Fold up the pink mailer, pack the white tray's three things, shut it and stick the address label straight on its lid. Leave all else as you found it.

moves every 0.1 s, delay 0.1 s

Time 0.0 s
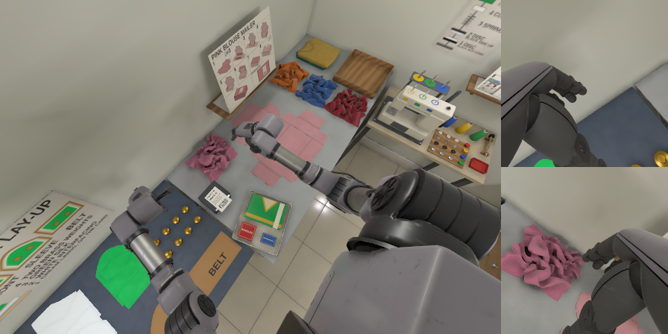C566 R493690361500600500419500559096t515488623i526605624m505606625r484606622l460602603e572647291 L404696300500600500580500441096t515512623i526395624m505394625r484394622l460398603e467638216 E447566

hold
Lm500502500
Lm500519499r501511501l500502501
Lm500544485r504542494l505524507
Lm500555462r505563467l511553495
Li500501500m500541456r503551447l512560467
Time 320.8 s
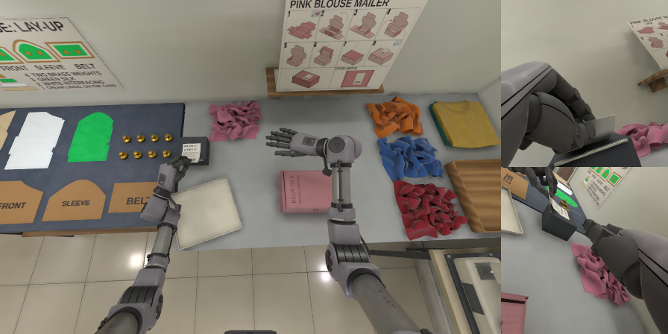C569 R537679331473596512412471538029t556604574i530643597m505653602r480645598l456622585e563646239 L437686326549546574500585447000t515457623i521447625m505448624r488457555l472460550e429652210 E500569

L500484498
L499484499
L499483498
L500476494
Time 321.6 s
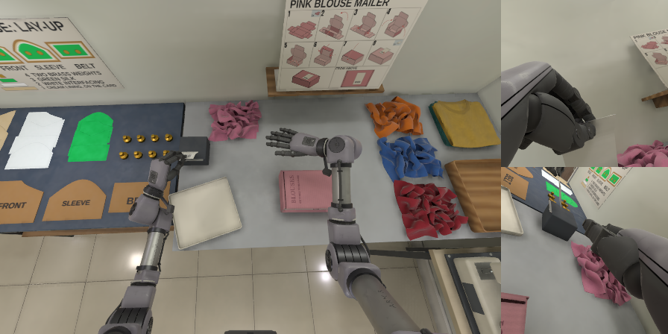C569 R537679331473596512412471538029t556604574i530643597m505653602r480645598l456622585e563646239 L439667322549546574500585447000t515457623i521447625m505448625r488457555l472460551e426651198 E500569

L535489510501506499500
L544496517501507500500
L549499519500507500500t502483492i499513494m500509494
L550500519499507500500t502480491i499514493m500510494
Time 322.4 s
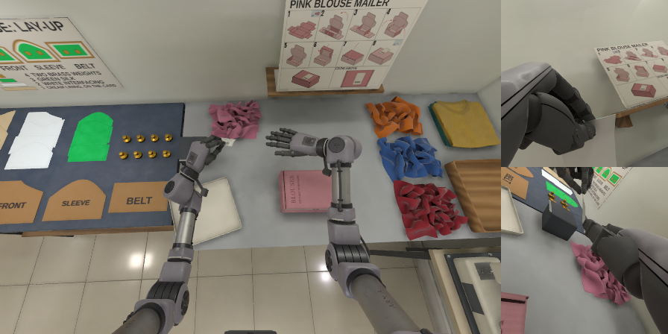C569 R537679331474596512412471538029t556604574i530643597m505653602r480645598l456622585e563646239 L478664336562546564491585448000t515457623i521447624m505448624r488457555l472460551e449653217 E500569

L548500519500507500500
L531500512
L510500504
Lt502480491i499514494m500510495
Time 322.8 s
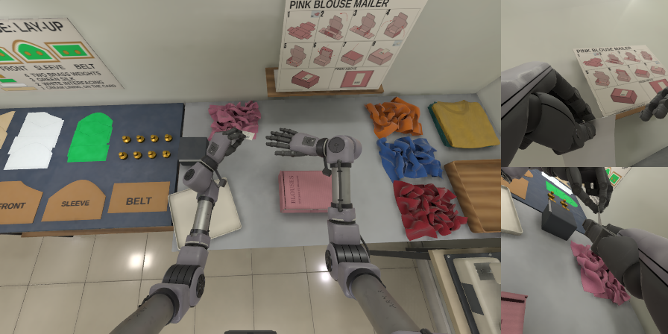C569 R537679331474596512412471538029t556604574i530643597m505653602r480645598l456622585e563646239 L492664341566546560488585449000t515457623i521447624m505448624r488457555l472460551e456650225 E500569

Lt502486494i499511495m500507496
B500499500
B498496501
B495489504
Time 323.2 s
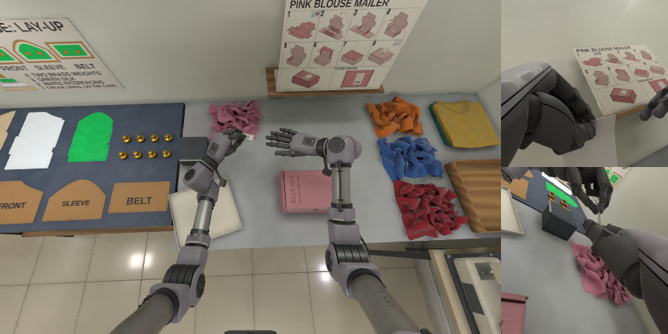C569 R537679331473596512412471538029t556604574i530643597m505653602r480645598l456622585e563646239 L492664341566546560487585449000t515458623i521447624m505448624r488457555l472460551e456650224 E500569

B491480507
B487471509
B483464511
B480458514
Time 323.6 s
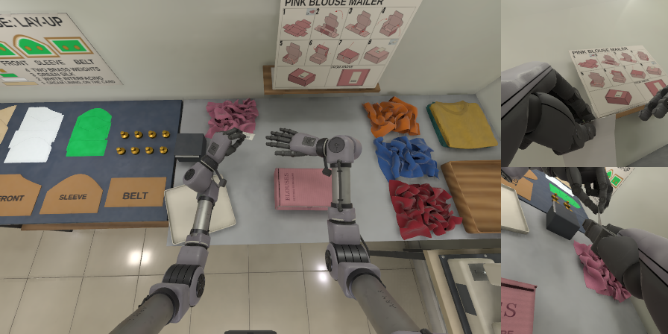C569 R537679331474596512412471538029t556604574i530643597m505653602r480645598l456622585e563646239 L492664341566546560487585449000t515458623i521447624m505448624r488457555l472460551e456650225 E500569

B477452516
B476447518
B474442519
B472438520
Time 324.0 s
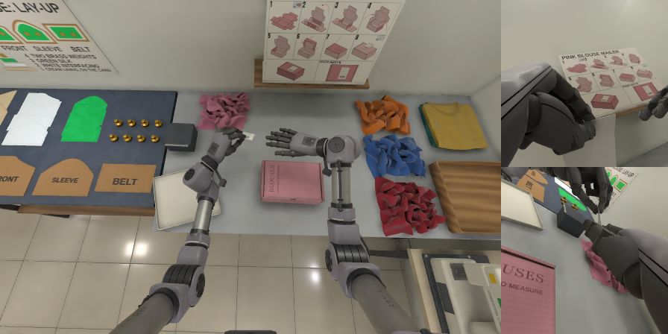C569 R537679331473596512412471538029t556604574i530643597m505653602r480645598l456622585e563646239 L491664341566546560487585449000t515458623i521447624m505448624r488457555l472460551e456650225 E500569

B471436521
B471435522
B470434522
B471437520
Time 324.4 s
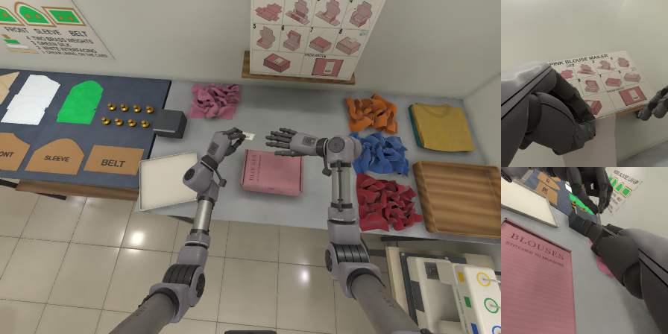C569 R537679331474596512412471538029t556604574i530643597m505653602r480645598l456622585e563646239 L492664341566546560488585449000t515458623i521447624m505448624r488457555l472460551e456650225 E500569

B472439520
B474442519
B476446518
B478451516
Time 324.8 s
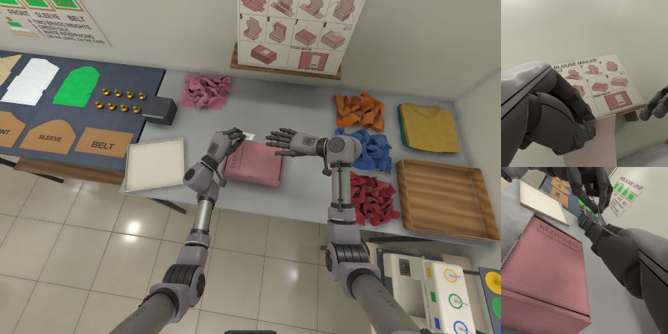C569 R537679331474596512412471538029t556604574i530643597m505653602r480645598l456622585e563646239 L492664341566546560488585449000t515458623i521447624m505448624r488457555l472460551e456650225 E500569

B480457515
B483464512
B486471509
B490480507
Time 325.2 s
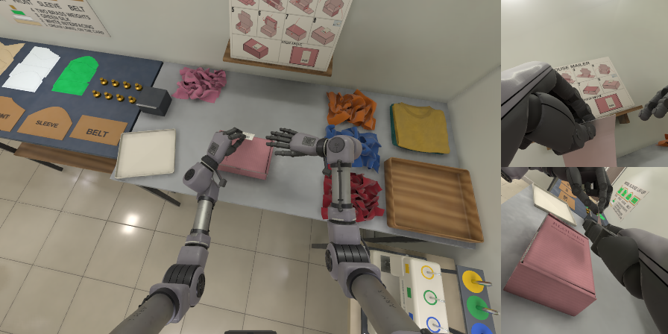C569 R537679331474596512412471538029t556604574i530643597m505653602r480645598l456622585e563646239 L492664341566546560488585449000t515458623i521447624m505448624r488457555l472460551e456650225 E500569

B494488504
hold
hold
Lt501486494i499512494
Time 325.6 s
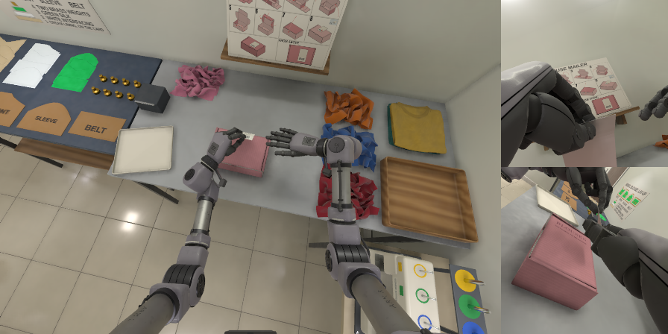C569 R537679331473596512412471538029t556604574i530643597m505653602r480645598l456622585e563646239 L492664341566546560488585449000t515458623i521447624m505448624r488457555l472460551e456650225 E500569

hold
hold
hold
hold
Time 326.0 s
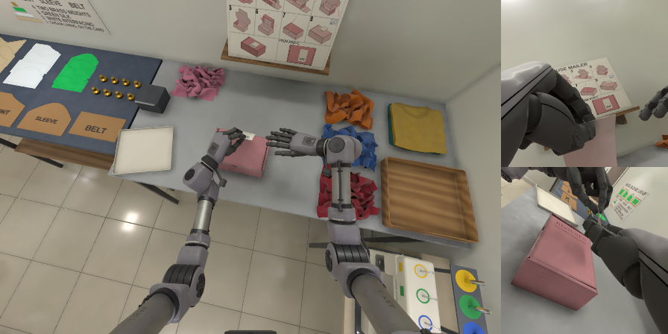C569 R537679331473596512412471538029t556604574i530643597m505653602r480645598l456622585e563646239 L492664341566546560488585449000t515458623i521448624m505448624r488457555l472460551e456650225 E500569

L500508498
L501515496
L501519496
L501518496500499500500
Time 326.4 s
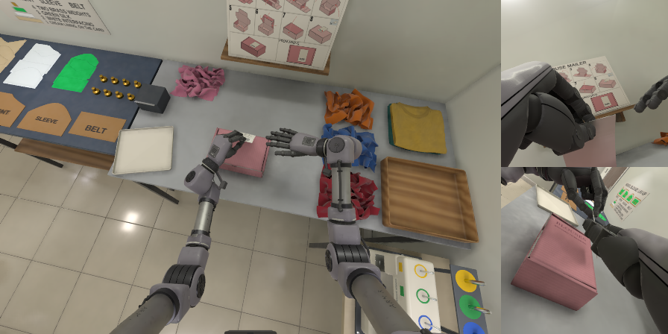C569 R537679331473596512412471538029t556604574i530643597m505653602r480645598l456622585e563646239 L492669340566546560488585449000t515458623i521448624m505448624r488457555l472460551e457650225 E500569

L501515497
L500513497
L499511497
L498510495
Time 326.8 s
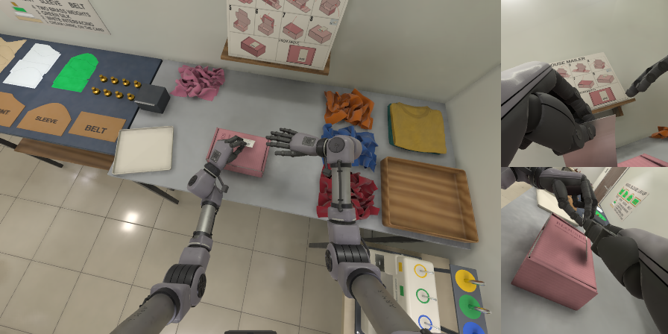C569 R537679331473596512412471538029t556604574i530643597m505653602r480645598l456622585e563646239 L492675338566545560488585449000t515458623i521448624m505448624r488457555l472460551e457650225 E500569

L498511492
R500502501 L498511491
R499512505 L499511493501500500500
R498522511500501500500 L499511494
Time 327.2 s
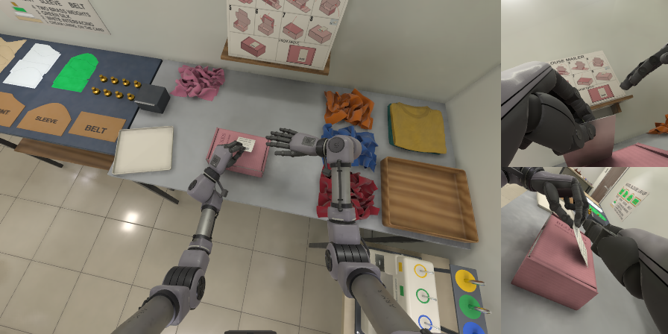C569 R537681332473596512412471538029t556604574i530643597m505653602r480645598l456622585e563646240 L491680335566545561488585449000t515458623i521448624m505448624r488457555l472460551e457651223 E500569

R497526513 L498510495502500499500
R497524512500501500500 L498510495502500499500
R496522511 L499510495502500499500
R495517510 L499509496502500500500
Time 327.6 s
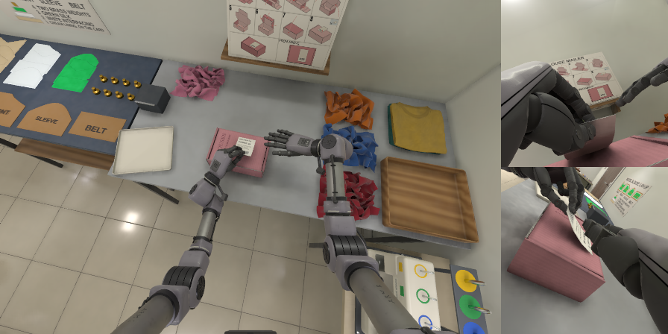C569 R535691337473596512413471540029t556604574i530643597m505653602r480645598l456622585e561643245 L491684333566543562489587452000t515458623i521448624m505448624r488457555l472460551e456651224 E500569

R493514509 L499508497503500500500
R493511507 L499507498
R496506505 L500505498
hold
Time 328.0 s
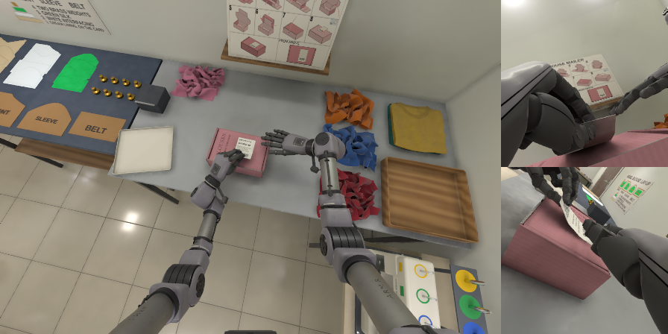C569 R533696340473596512413471540029t556604574i530643597m505653602r480645598l456622585e559641249 L490687332566541563489588454000t515458623i521448624m505448624r488457555l472460551e456650225 E500569

hold
hold
R482502503 L500500500501500500500
R464504507500499500500
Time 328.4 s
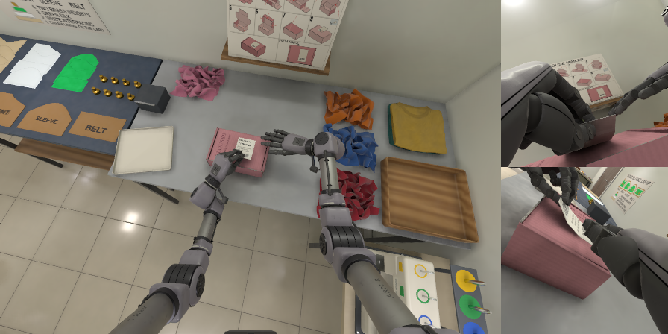C569 R531696340474596512413471540029t556604574i530643597m505653602r480645598l456622585e557641250 L490687332566541563489588454000t515458623i521448624m505448624r488457555l472460551e456650225 E500569

R454504509500498500500
R458505508501498500500
R470511506
R482517503
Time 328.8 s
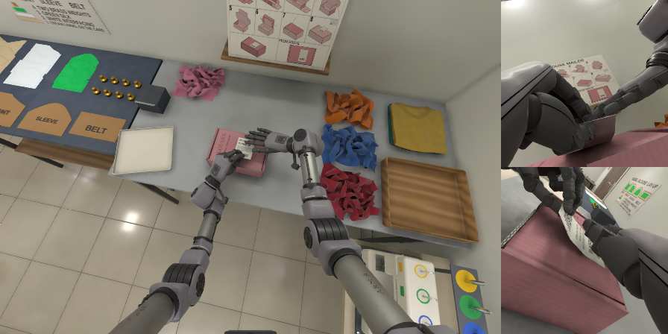C569 R514700344473596512412470537029t556604574i530643597m505653602r480645598l456622585e547637255 L490687332566540563489589455000t515458623i521448624m505448624r488457555l472460551e456650225 E500569

R492515502500500500500
R499510501
R501508500
R501508500
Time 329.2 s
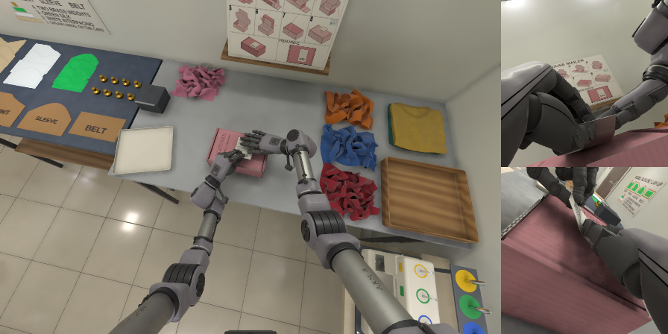C569 R512705344473595512412470537029t556604574i530643597m505654601r480645598l456622585e546634258 L490687332566540563489588455000t515458623i521448624m505448624r488457555l472460551e456650225 E500569

R500509499t499500500m500499502
R501510499m500499502r500497503 Lt501485494i499513494
Rm500498503r500497503 Lt502481492i499515493m500507496
R501507498r500498502 Lt502478490i499516492m500508495
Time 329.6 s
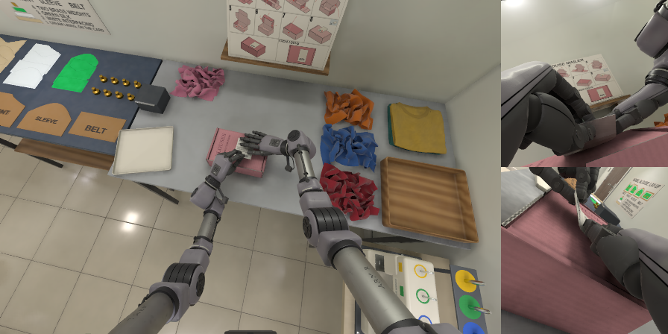C569 R511706345471595513413468537031t555604574i530644596m505656599r480646597l456622585e547633260 L490687332566541563489588455000t515458623i521448624m505449624r488457555l472460551e456650225 E500569

Rt500500501m500496504r500499501 Lt503477489i499517492m500509495
Rm500496505r500499501
Rt499500501 Lt502482493i499513494m500507497
Rt501500500i500498503m500495506r500498502 Lt501494498i500504498m500502499
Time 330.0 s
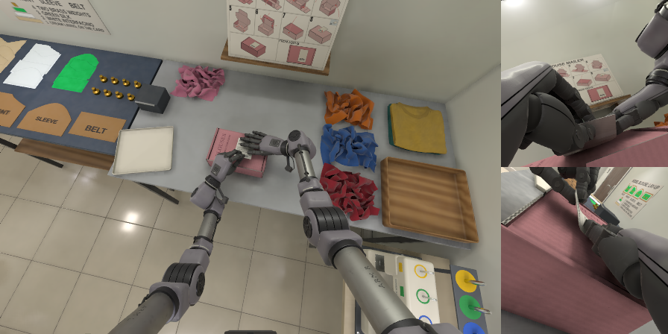C569 R511706345470595513413467537031t555604574i530644596m505656599r480646596l456622585e547633260 L490687332566541563489588455000t515458623i521448624m505449624r488457555l472460551e456650225 E500569

Rm500496505 Lt500501500i500499500m500499500
Ri500497503r500497502
Rm500495505r500497503 L500500499i500499500m500499500
Rt502499501m500495505 Lt500500499i500499500m500498500
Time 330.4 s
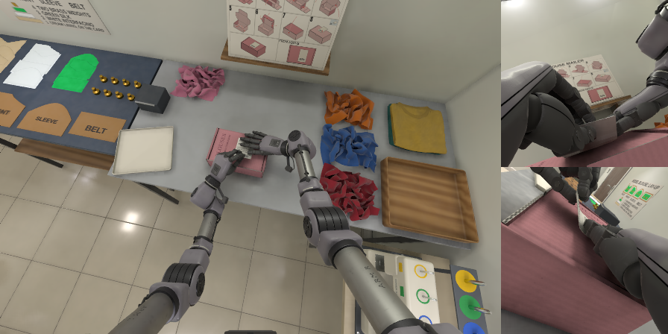C569 R511706345470595514413467537031t555604574i530644595m505656599r480646596l456622585e547633260 L490687332566540563489589455000t515461623i521446625m505448624r488457555l472460551e456650225 E500569

Ri500497504m500494506r501495505 Lt500502500i500497500m500496500
Rt503499500m500493507r500497503 Lt501507500i501493500m500491500r500501503l500501502
Ri500497504m500494507r500497503 Lt501510501i501491501m500490501r500503506l501502505
Rt501500500m500494507r501495505 Lt501511501m500492501r500503507l501503506
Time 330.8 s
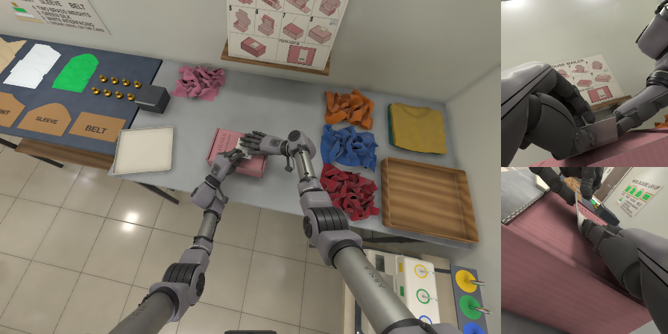C569 R511706345471595514413467536031t558603574i530644596m505655599r480645596l456622585e547633260 L490686332566540563489589455012t515467624i522440625m505440624r488458558l472461553e456650225 E500569

Rt498501500i499496504m500493508 Lt501509501i500496501r500502506l500502505
Rt499500500r501495506 Lt501507500i500498500m500498500r500500505l500500504
Rm500493508r500496505 Lt501504500m500499500l500500502
Rm500492509
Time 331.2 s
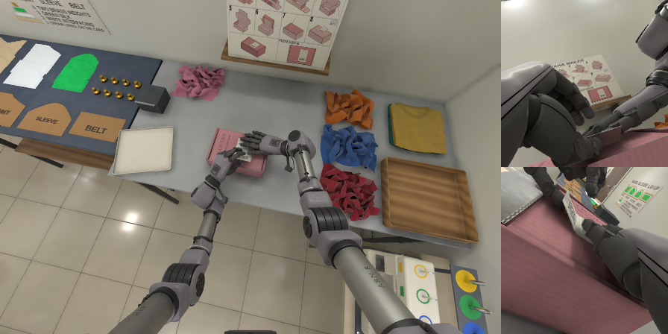C569 R511706345470594514413467536030t556603574i530643597m505655600r480645597l456622585e547633260 L490687332566540563489589455026t515477624i522436625m505436625r489460565l473462559e456650225 E500569

Rt499500500 Lt501500500r500500501l500500501
Rt499501500r500496505 Lt501498500
Rm500492509 Lt501497500
Lt501497500
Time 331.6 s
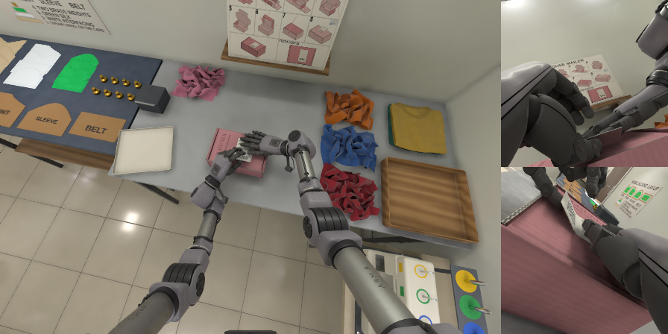C569 R511706345470594514413467536030t556604574i530643597m505654601r480645597l456622585e547633260 L490687332566540563489589455025t515476624i522435625m505436625r489460566l473462560e456650225 E500569

Rm500491509r500497504 Lt501497500
Rm500492509 L500500497t500497500
Rt501500500 L499500494t500497500
Rm500491509r500498502 L499501492t501496500
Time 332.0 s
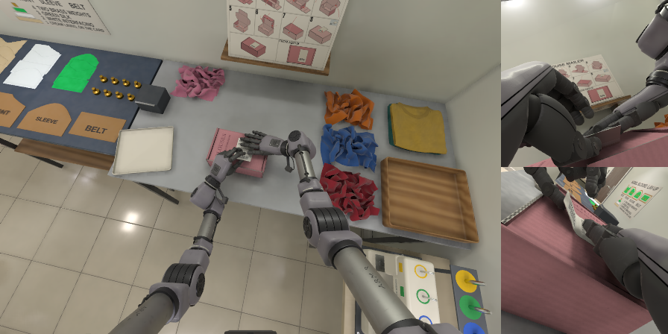C569 R511706345470594514413467536030t556604574i530643597m505655601r480645598l456622585e547633260 L490687331566540563489589455024t514475625i522435625m505436625r489460566l473462560e456650224 E500569

L498501492
Rt498501500 L498501491t503495500
Rt499500500r500497503 L498501489t503494499
R502507497497501496500 L497500486t504494499
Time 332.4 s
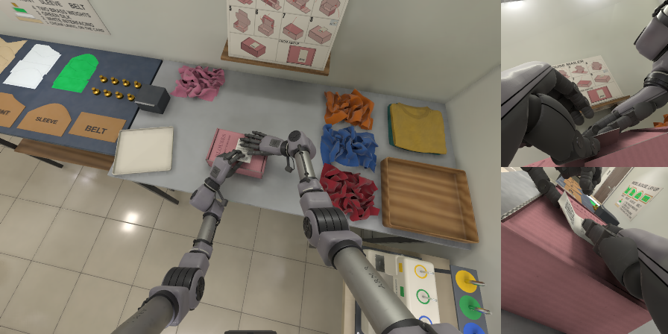C569 R511706345470594514413467536029t556604574i530643597m505654601r480645598l456622585e547633260 L490687329566540564489589455023t512474625i522435625m505436625r489460566l473462560e456651222 E500569

L496500483
L495500482t506494499
Rm500491510 L496501483t505496499
L497501489t500501500
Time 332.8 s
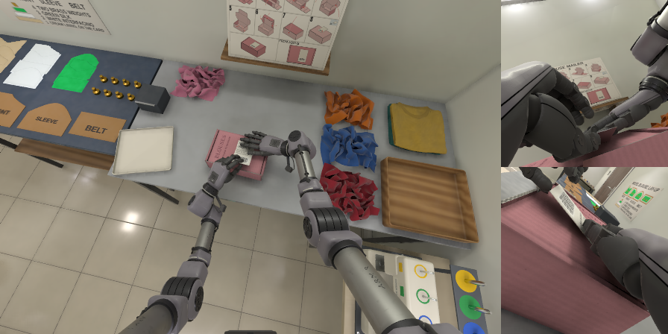C569 R511706345470594514413467536030t556604574i530643597m505654601r480644598l456622585e547633260 L488687323566540563489589455017t518468624i522435625m505436625r489460566l473462560e455652215 E500569

Rm500490510 Lt498503500
Ri500497504m500491509
hold
Rm500490510
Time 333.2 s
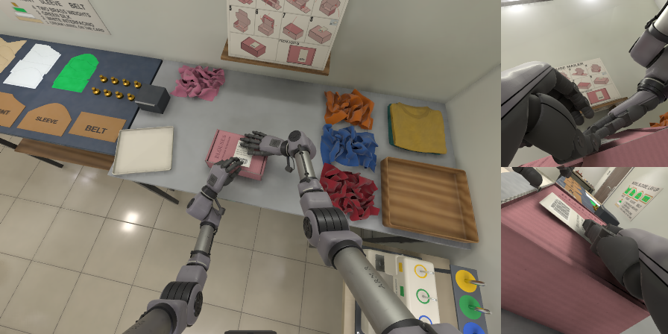C569 R511706345470594514413467536030t556604574i530643597m505654601r480645598l456622585e547633260 L488687322566540563489589455020t516471624i522435625m505436625r489460566l473462560e455652214 E500569

L500498498499500500500t499503500i500497500m500497500
Ri500498503 L499493492498500500500t499506500i501494500m500494500
L496487485496500501500t499509500i501491500m500491500
Ri500498502r500498503 L492484481495500501500t500510500i501490500m500489500
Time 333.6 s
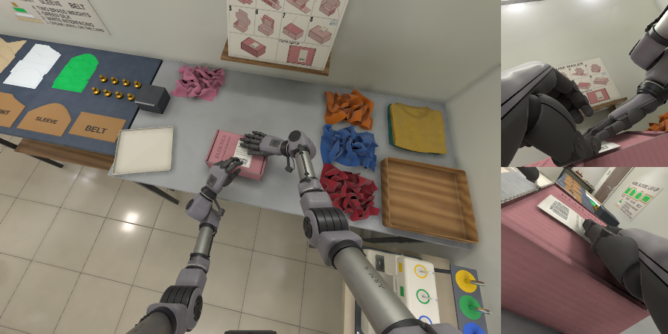C569 R511706345470594514413467536030t556604574i530644597m505654601r480644598l456622585e547633260 L487684319566543562489587452031t515476624i523430625m505430625r489460566l473462560e455653208 E500569

R501505497i500498503 L486482482496500501500t500511500i501489500m500489500
R500500494497502496500 L476482484498500500500t500511500i501489500m500489500
R499494490i500498502m500489510r500496504 L465481485t500512500i501489500m500489500
R499489488497503497500i500498502r500496504 L457480485t500512500i501489500m500489500
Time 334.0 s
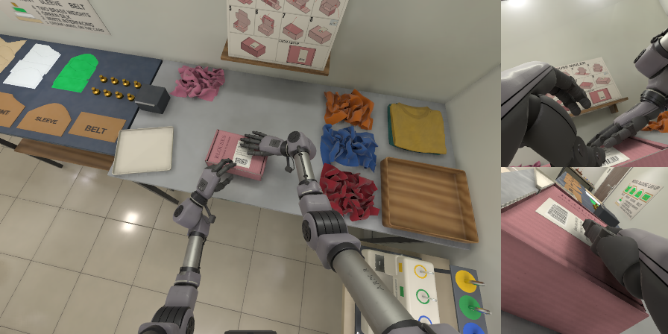C569 R511704343472595514413469537027t556604574i530642599m505650605r480643600l456622585e546637255 L477676312565546560488585448059t515490624i524416625m505416625r489460566l473462560e448653197 E500569

R498489486i500501499m500493507r500501498 L454479486t500512500i501489500m500489500
R493493480499501499500i500502498m500497503r500504496 L453479488t500511500i501489500m500489500
R488498474m500503498 L458481489t500511500i501491500m500489500
R487503470m500508493 L475489493t500510499i501493500m500489500
